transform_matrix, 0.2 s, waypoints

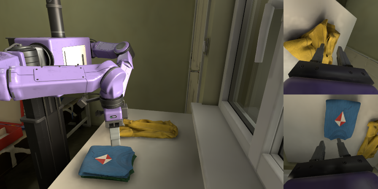R 432 -316 933, 0 9 -100, -39 92 8, 40. L 354 7 824, -4 72 -70, -3 70 72, 42. Base. Camera 614 -786 1258, -18 93 -33, 98 20 1
right matrix: -0.920 -0.392 -0.001 0.432 -0.391 0.917 0.086 -0.316 -0.033 0.080 -0.996 0.933; gripper: 0.040
left matrix: -0.999 -0.034 -0.037 0.354 -0.050 0.695 0.717 0.007 0.001 0.718 -0.696 0.824; gripper: 0.042
base: 0.000 0.000 0.000

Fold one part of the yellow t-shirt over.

right matrix: -0.920 -0.392 -0.001 0.432 -0.390 0.917 0.086 -0.316 -0.033 0.079 -0.996 0.933
left matrix: -0.999 -0.035 -0.036 0.353 -0.050 0.695 0.717 0.024 0.001 0.718 -0.696 0.811
